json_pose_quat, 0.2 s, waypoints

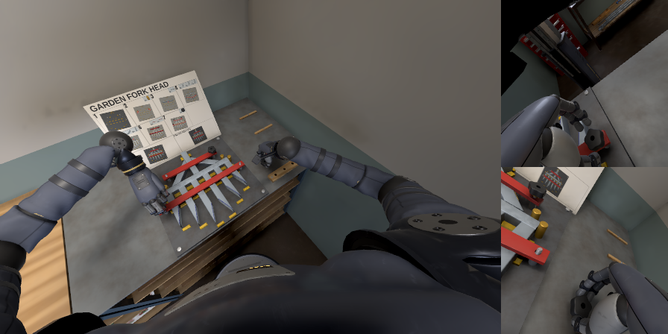R 515 -184 887, 0 0 -100, 99 17 0, 25, tips 14 26 124, 25 66 126, 6 67 125, -10 40 60, -21 40 55. L 404 235 937, 0 0 -100, 93 37 0, 40, tips 15 -20 124, 24 -74 126, 6 -74 126, -10 -40 65, -22 -39 58. Base. Head -14 56. Camera 119 -18 1476, 54 -14 -83, -25 -97 0
{"right": {"position": [0.515, -0.184, 0.887], "rotation": [0.002, 0.644, 0.765, -0.001], "gripper": 0.025, "thumb": [0.014, 0.026, 0.124], "index": [0.025, 0.066, 0.126], "middle": [0.006, 0.067, 0.125], "ring": [-0.010, 0.040, 0.060], "little": [-0.021, 0.040, 0.055]}, "left": {"position": [0.404, 0.235, 0.937], "rotation": [0.000, -0.562, -0.827, -0.001], "gripper": 0.040, "thumb": [0.015, -0.020, 0.124], "index": [0.024, -0.074, 0.126], "middle": [0.006, -0.074, 0.126], "ring": [-0.010, -0.040, 0.065], "little": [-0.022, -0.039, 0.058]}, "base": [0.000, 0.000, 0.000], "head": [-0.252, 0.978]}

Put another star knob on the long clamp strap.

{"right": {"position": [0.518, -0.154, 0.921], "rotation": [0.002, 0.587, 0.810, 0.000], "gripper": 0.010, "thumb": [0.018, 0.056, 0.114], "index": [0.022, 0.050, 0.120], "middle": [0.006, 0.054, 0.120], "ring": [-0.010, 0.040, 0.059], "little": [-0.021, 0.040, 0.053]}, "left": {"position": [0.433, 0.249, 0.958], "rotation": [0.000, -0.506, -0.862, -0.002], "middle": [0.006, -0.075, 0.126], "little": [-0.021, -0.039, 0.059]}}
